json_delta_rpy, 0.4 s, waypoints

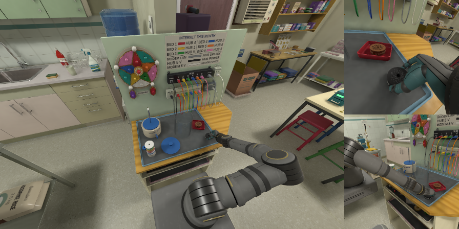R 431 -308 21, 40 35 -85, 65 -76 0, 33, tips 13 7 105, 12 68 105, 6 37 59. Base. Head -18 44. Camera 17 132 766, 68 -22 -69, -31 -95 0

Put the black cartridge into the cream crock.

{"arm": {"position": {"x": -0.1, "y": 0.7, "z": 8.1}, "grip": 0.22, "thumb": {"thumb_x": 0.0, "thumb_y": 11.6, "thumb_z": -1.1}, "index": {"index_x": 1.1, "index_y": -11.1, "index_z": -1.4}, "middle": {"middle_x": 0.0, "middle_y": 0.0, "middle_z": -4.3}}, "base": {"forward": 0.0, "left": 0.1, "turn_left": 0.0}, "head": {"pan": 0.1, "tilt": 0.0}}
